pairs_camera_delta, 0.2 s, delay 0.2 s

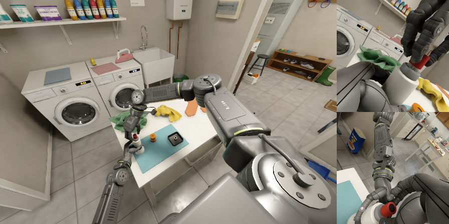R -170 119 604, 0 73 69, -58 56 -59, 29, tips 13 18 105, 20 60 106, 5 60 106, -8 34 56, -18 32 50. L -164 173 666, 68 -29 68, 71 50 -50, 25, tips 13 -19 105, 20 -55 105, 6 -58 105, -9 -36 47, -18 -35 43. Base. Head -33 43. Camera 661, 0 -73 -69

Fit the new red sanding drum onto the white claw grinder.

R: position x=+0 y=+0 z=+0 grip=-16 thumb thumb_x=+0 thumb_y=+8 thumb_z=+0 index index_x=+0 index_y=-9 index_z=+0 middle middle_x=+0 middle_y=-9 middle_z=+0 ring ring_x=+0 ring_y=+0 ring_z=+0 little little_x=+0 little_y=+0 little_z=+0 | L: position x=+0 y=+0 z=+0 rotation rx=+0.1 ry=+0.1 rz=-0.1 grip=-15 thumb thumb_x=-2 thumb_y=-11 thumb_z=-2 index index_x=-1 index_y=+4 index_z=-1 middle middle_x=+0 middle_y=+4 middle_z=-1 ring ring_x=+0 ring_y=+0 ring_z=+0 little little_x=+0 little_y=+0 little_z=+0 | head pan=+0.1 tilt=+0.0
